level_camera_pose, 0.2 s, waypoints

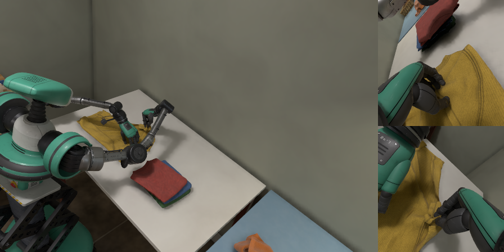R -48 1122 1376, -3 100 1, -78 -3 62, 0, tips 12 39 124, 22 49 125, 3 51 126, -13 47 121, -28 49 109. L -134 1174 1250, 6 100 6, -79 1 61, 25, tips 15 -26 124, 21 -67 125, 4 -66 125, -13 -64 122, -28 -67 109. Base. Camera 1197, 11 61 78, 98 -18 0
R488780594497600501422497562000t500500500i500500500m500500500r500500500l500500500 L467794563506600506421501561025t500500500i500500500m500500500r500500500l500500500 B500500500

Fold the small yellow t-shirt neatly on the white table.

Rt508540477i496476487m502487493 L467794563506600506421501561019t500497500i500504500m500504500r500506500l500505500
